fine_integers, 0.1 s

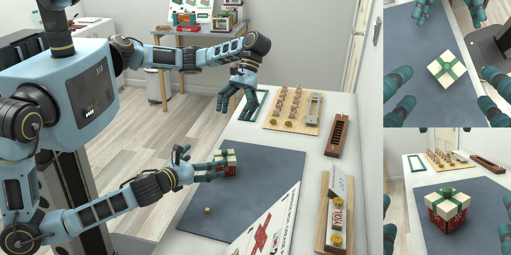R 417 37 911, 40 90 -18, 91 -41 0, 112, tips 19 -66 131, 19 66 131, -19 66 131, -19 -66 131. L 478 181 1004, -21 -54 -81, -93 38 -1, 69, tips 19 43 131, 19 -43 131, -19 -43 131, -19 43 131. Base. Camera 655 -696 1489, -29 81 -51, 95 30 -6
41673,3686,91147,-16678,-10838,-13996,11170,1860,-6641,13077,1857,6584,13117,-1857,6594,13099,-1857,-6569,13097,47818,18092,100411,14408,-21554,4731,6948,1858,4296,13114,1857,-4271,13101,-1857,-4276,13107,-1857,4265,13125,0,0,0

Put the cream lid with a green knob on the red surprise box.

done
